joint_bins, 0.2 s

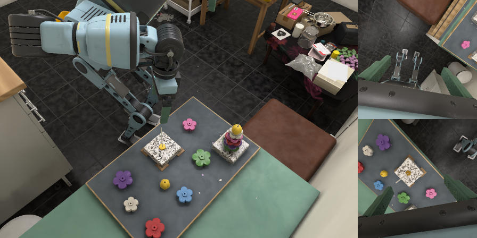R joints 26 129 21 113 122 -92 -8, 405 -405 199, -6 -19 -98, -63 77 -11, 110. L joints 160 0 -75 67 120 -115 78, 431 -35 345, 0 0 -100, 0 -100 0, 110. Torso joints 294. Base. Camera 648 -824 835, -22 52 -83, 90 42 2

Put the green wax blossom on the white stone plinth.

101 134 137 121 109 138 85 174 128 128 128 128 128 128 128 255 128 128 128 128
